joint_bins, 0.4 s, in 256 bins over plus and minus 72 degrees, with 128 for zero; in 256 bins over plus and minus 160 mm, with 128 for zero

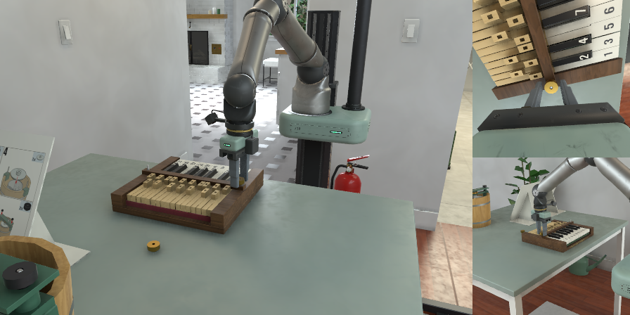R joints 16 52 18 77 -18 54 -74, 663 -52 80, 0 0 -100, -99 16 0, 36. Torso joints 492. Base. Camera 1494 266 464, -87 -34 -34, -37 93 0

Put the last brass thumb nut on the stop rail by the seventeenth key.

135 129 139 127 117 132 82 84 128 128 128 128
